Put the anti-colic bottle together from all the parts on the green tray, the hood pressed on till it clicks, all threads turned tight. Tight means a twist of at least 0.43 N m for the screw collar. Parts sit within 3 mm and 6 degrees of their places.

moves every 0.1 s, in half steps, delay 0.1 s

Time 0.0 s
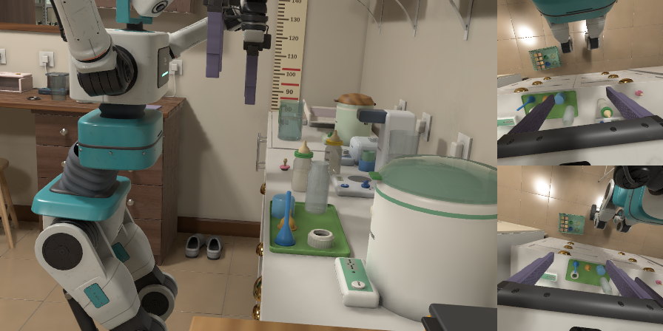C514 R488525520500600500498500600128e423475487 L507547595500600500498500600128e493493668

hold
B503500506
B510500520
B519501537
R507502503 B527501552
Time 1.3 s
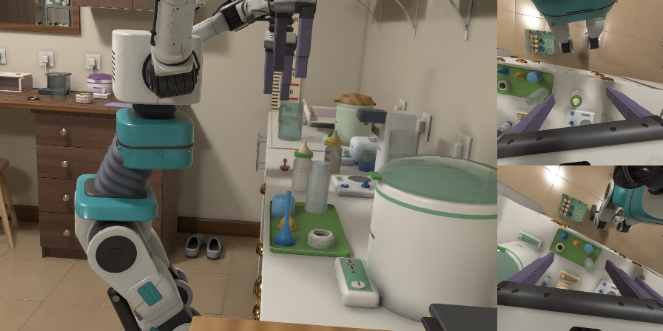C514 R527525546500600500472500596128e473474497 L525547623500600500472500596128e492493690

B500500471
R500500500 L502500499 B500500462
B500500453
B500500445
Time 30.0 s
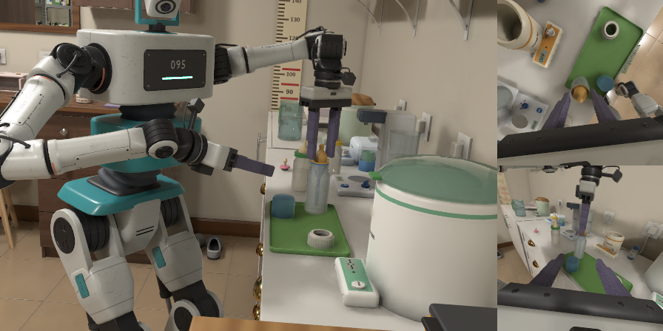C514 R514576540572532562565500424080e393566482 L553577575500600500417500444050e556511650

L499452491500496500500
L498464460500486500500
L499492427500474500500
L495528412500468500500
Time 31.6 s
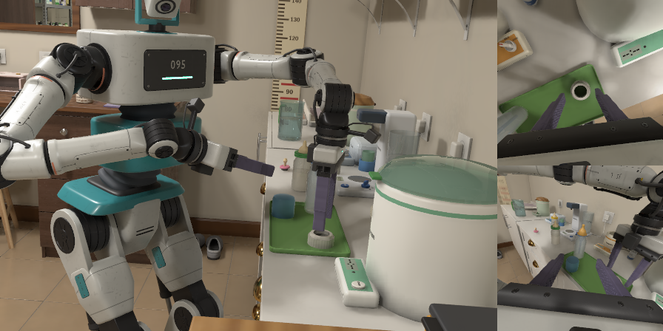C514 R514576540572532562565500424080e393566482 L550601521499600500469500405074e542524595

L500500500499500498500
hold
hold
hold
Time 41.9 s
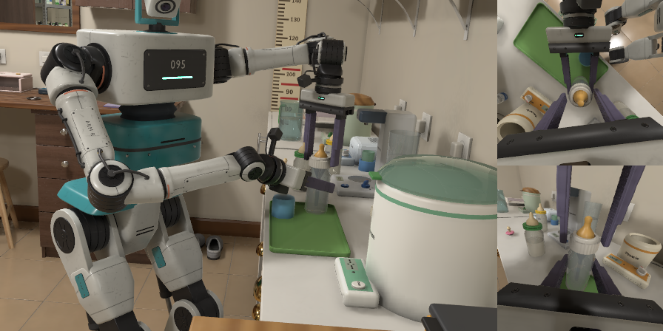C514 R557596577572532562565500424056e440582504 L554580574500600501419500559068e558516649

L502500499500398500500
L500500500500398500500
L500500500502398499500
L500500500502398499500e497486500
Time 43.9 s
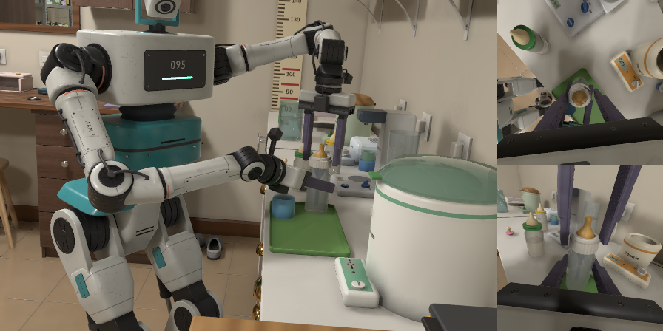C514 R557596577572532562565500424056e440582504 L553580574500600501587501451068e555507649

hold
hold
hold
hold
L503500500500524500500
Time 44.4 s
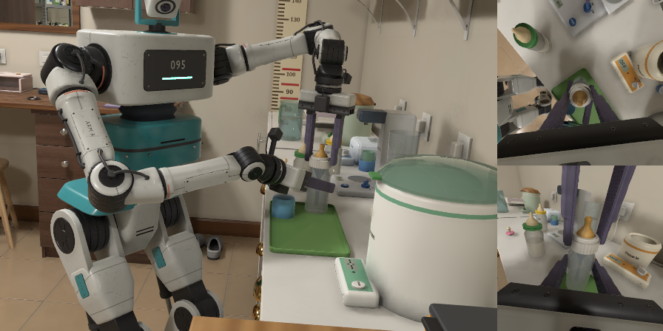C514 R557595577572532562565500424056e440582504 L553580574499600501588501453055e555507649

L503502500500552500500
L502502499500576500500
L502502499500596500500
L502502499498604501500e502506503
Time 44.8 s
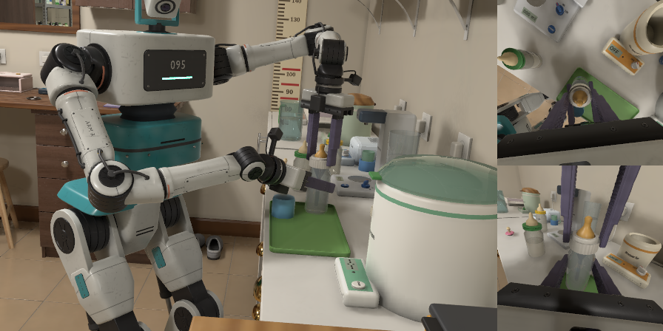C514 R557595577572532562565500424056e440582504 L553580574499600501559501419055e556508648

L501502502498604501500
L500502500498604501500
L502502499498606501500
L502502499498606501500
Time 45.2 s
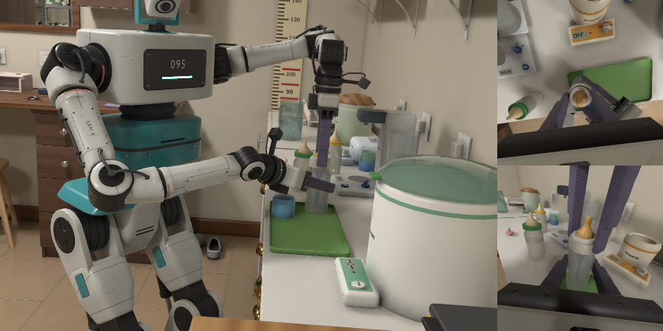C514 R557595577572532562565500424056e440581504 L553580574500600501484501401055e556510649

L500502500498604501500e501506502
L500502500498604501500
L500502500498606501500
L502502499500606503500
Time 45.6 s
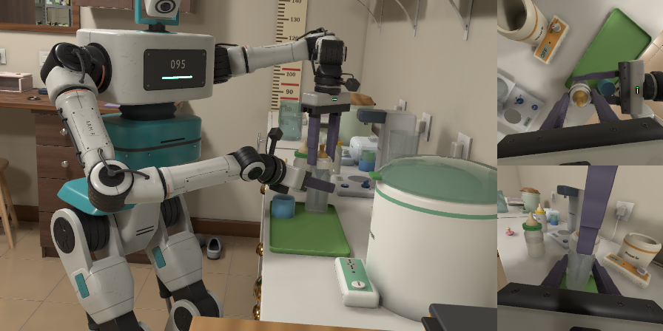C514 R557595577572532562565500424056e440581504 L553581574500600501418500443055e557512649

L502502499500606503500
L500502500500604503500e500502500
L500502500500604503500
L500502500501606502500
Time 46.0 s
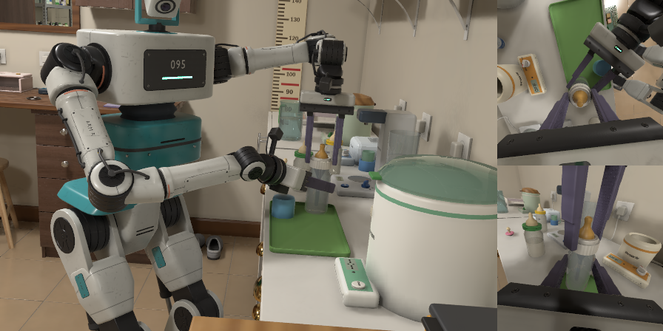C514 R557595577572532562565501424056e440581504 L554581574500600500402500518055e557514649

L500502500501606502500
L500502500501606502500
L501502502501604502500e500502497
L501502502501604502500
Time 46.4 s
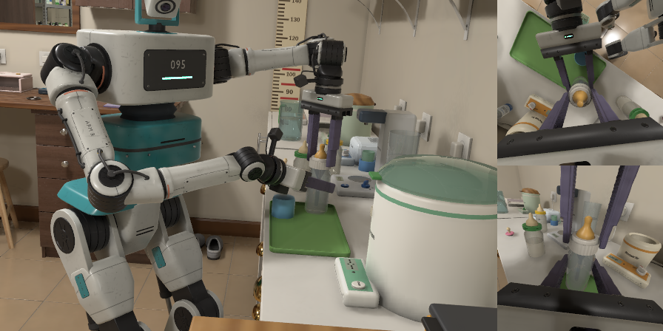C514 R557595577572532562565501424056e440582504 L553581574500600500445500583055e558516649

L501502502501602502500
L500502500501586502500
L500502500500566500500
L500502500502546499500
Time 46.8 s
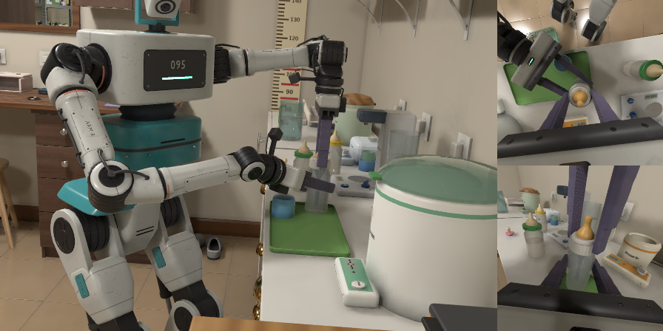C514 R557595577572532562565500424056e440582504 L553581574499600500511500599055e558517649

L500502500502530499500
R500502500498500501500 L503502500503524500500
L503502500501524502500
L501502502500524500500
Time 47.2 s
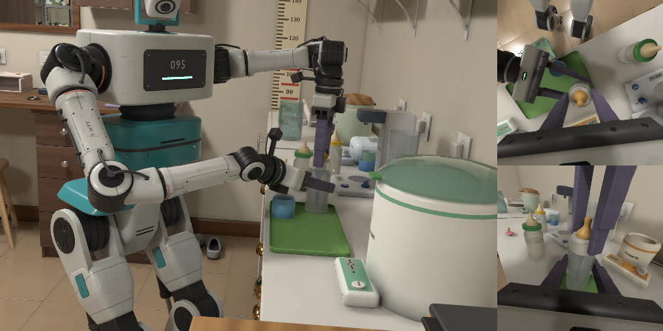C514 R557595577572532561565501424056e440582504 L553581574499600500534500594055e558518649

L500502500502524499500
L500502500502522499500
L500502500502522499500e499492496
L501502502502524499500
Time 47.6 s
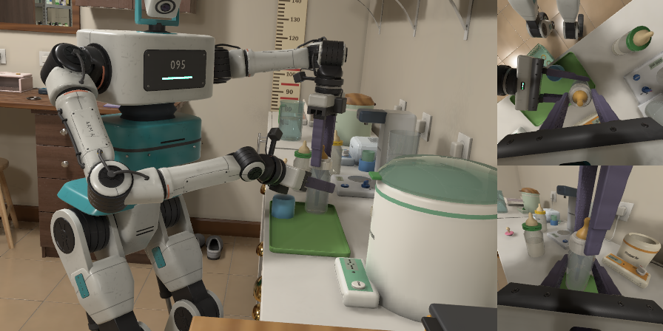C514 R557595577572532561565500424056e440582504 L553581574499600500550500587055e558519649

L502502499502524499500
L503502500502524499500
L503502500502524499500
L501502502502524499500
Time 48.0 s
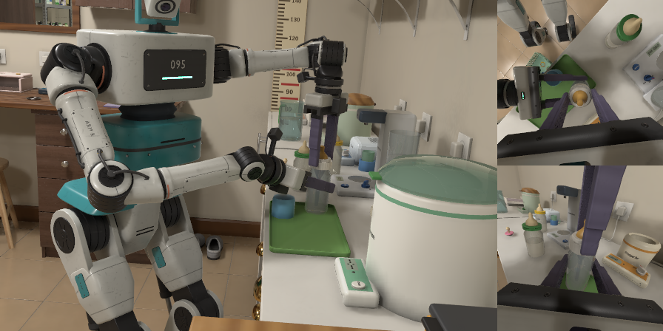C514 R557595577572532561565500424056e440582505 L553581574499600500565500576055e558518649

L500502500502524499500
L500502500502524499500
L502502499502524499500
L503502500500526500500
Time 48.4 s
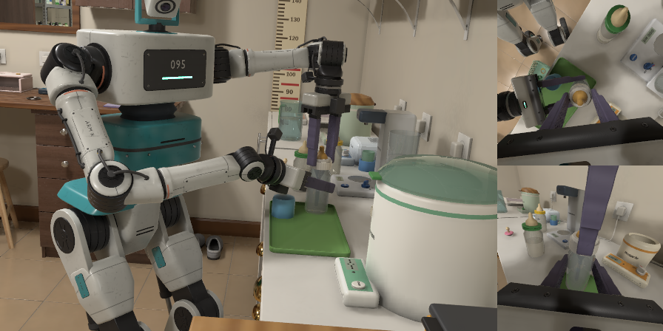C514 R557595577572532561564500424056e440582505 L553581574499600500577500564055e558519649

L501502502500526500500
L500502500502524499500
L500502500502524499500
L502502499502516499500
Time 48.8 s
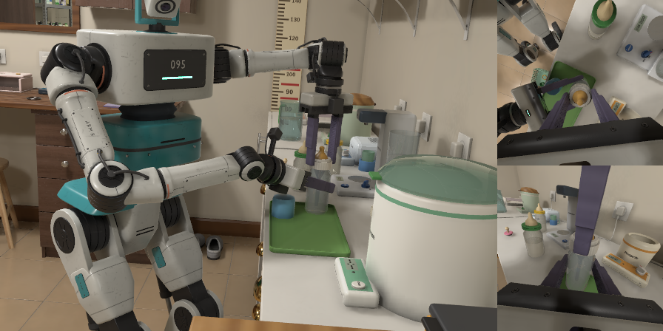C514 R557595577573532561564500423056e440582505 L553581574499600500587500550055e558519649

hold
hold
L501502502500508500500
L501502502500514500500
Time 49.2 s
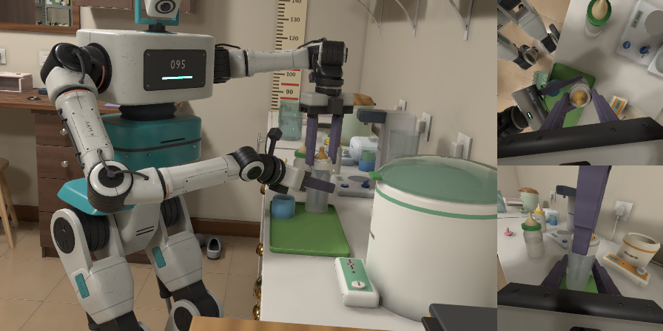C514 R557595577573532561564500423056e440582505 L553581574499600500589500545055e558519649

hold
hold
hold
L500502500502508499500
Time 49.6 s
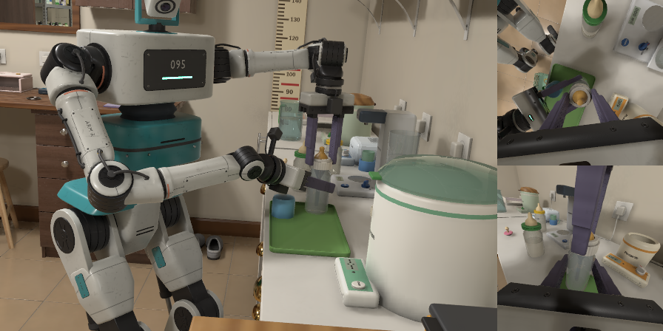C514 R557596577573532561564500423056e440582505 L553581574499600500591501542055e558520649

L500502500502514499500
hold
hold
hold
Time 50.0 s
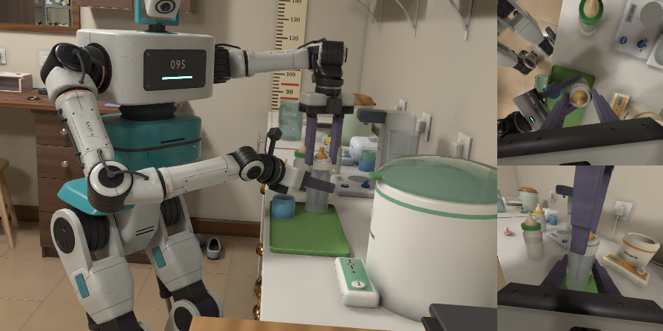C514 R557596577573532560564500423056e440582505 L553581574499600500593501537055e558520649

L500502500502510499500
L500502500502516499500
hold
L501502502500508500500
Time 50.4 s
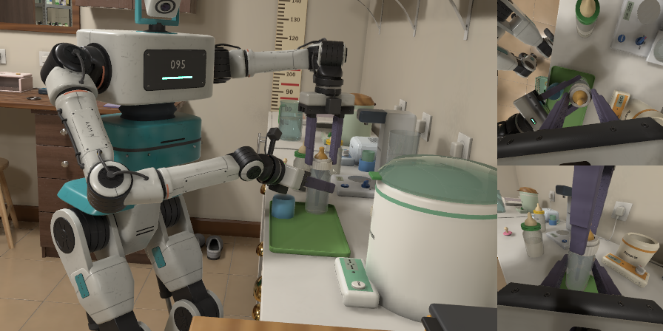C514 R557595577573532560563500423056e440582505 L553581574500600500594500533055e558520649

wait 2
L500502500
hold
R498502501500496500524
hold
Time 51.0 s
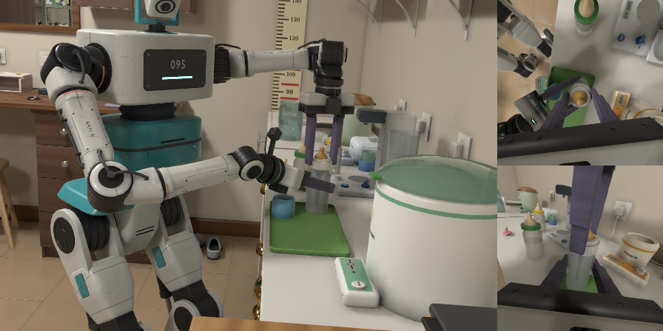C514 R557596577573532560563500423056e440582505 L553581574499600500595501532055e558520649

hold
hold
R497496500
R485490489
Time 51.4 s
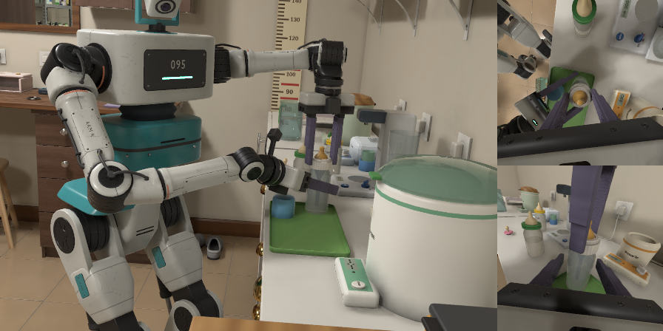C514 R557596577572532561564500423080e440582505 L553581574500600500595500530055e558520649

R470484472
R454480457
R441474449
R434470444
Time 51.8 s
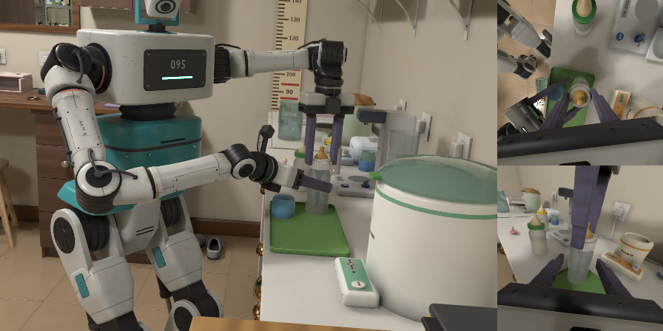C514 R550593571572532561565499424080e434581499 L553581574500600500595500530055e558520649

R433468442e432472448
R433468442
R435468441
R436470445
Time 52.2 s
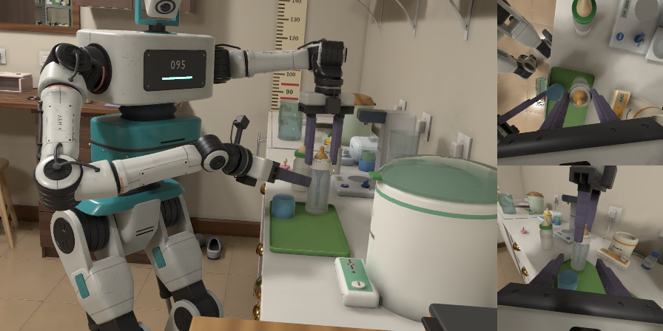C514 R536586559573532561564499423080e418576489 L553581574500600500595500530055e558520649

R441472449
R453478460
R468486474
R485494486
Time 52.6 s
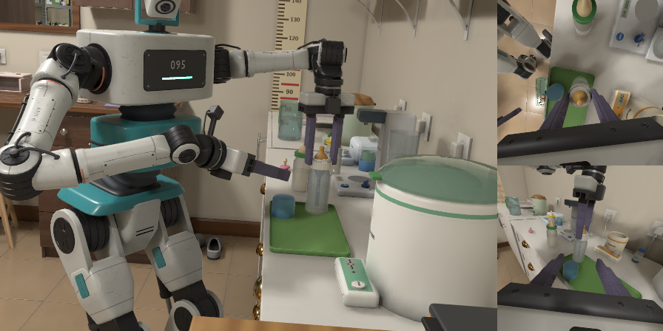C514 R523580548572532561564499424080e404570483 L553581574500600500595500530055e558520649

hold
hold
hold
L500502500503500500519
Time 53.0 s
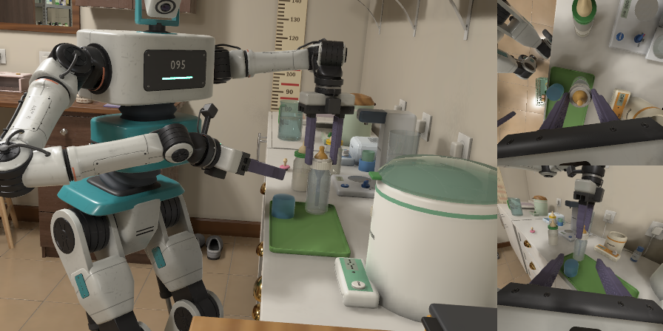C514 R521580546572532561565500424080e401569483 L553581574500600500595500530055e558520649

hold
hold
hold
hold
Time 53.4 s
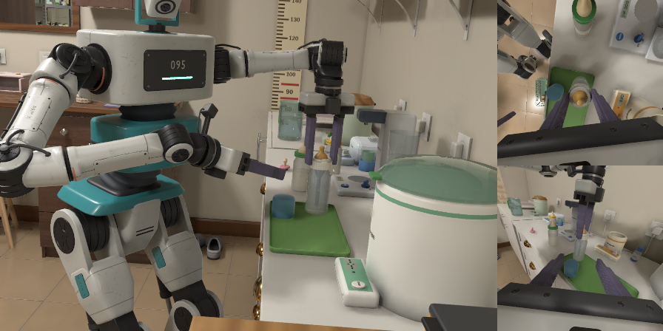C514 R521580546572532561565500424080e401569483 L553581574500600501595500530065e558520648

L502500499
L502496499500498500500
L500476500500490500500
L499450498499482498500e496472498
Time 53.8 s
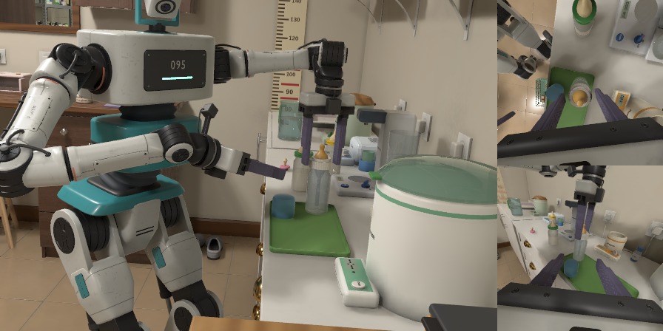C514 R521580546572532561565500424080e401569483 L554581574499600501595500532074e558520648

L492430496499474498500e494462492
L484424492500468500500e494462485
R500500500 L467436482500464500500e494466475
L448458473500462500500e494470465
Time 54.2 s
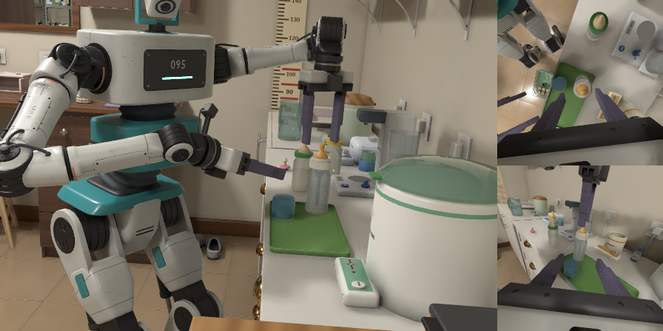C514 R521579546572532561565500424080e401569483 L551566573500600500586500551074e557513647

L434484467500464500500e494476458
L427508464500464500500
L438534469500464500500
L455556479501464502500
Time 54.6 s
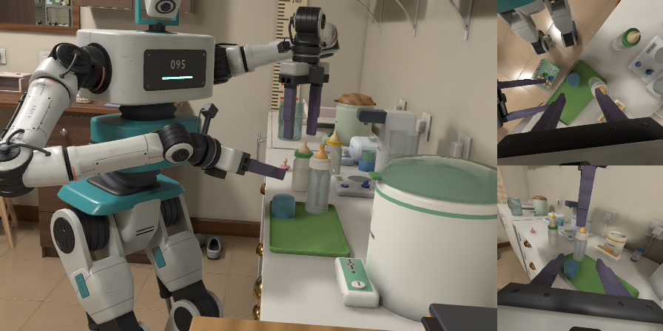C514 R521579546572532561565500424080e401569483 L536564566501600500568499573074e556508638

L476578490501462502500
L490592497498464501500
L499598498497464500500e507536500
L500594500500466500500e506532498
